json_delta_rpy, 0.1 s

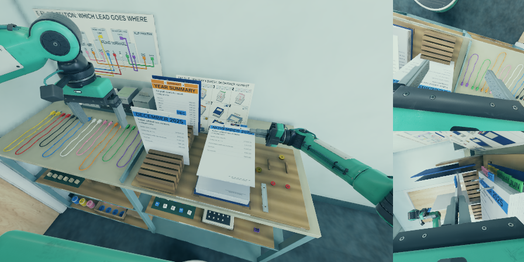R 707 -158 141, 9 100 -3, -1 -3 -100, 4. L 435 324 379, 0 0 -100, 0 100 0, 110. Base. Camera 137 13 679, 70 11 -70, 16 -99 0

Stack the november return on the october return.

{"right": {"position": {"x": -3.0, "y": 0.6, "z": -7.1}, "rotation": {"roll": 0.2, "pitch": 1.8, "yaw": 0.4}, "grip": 0.00}}
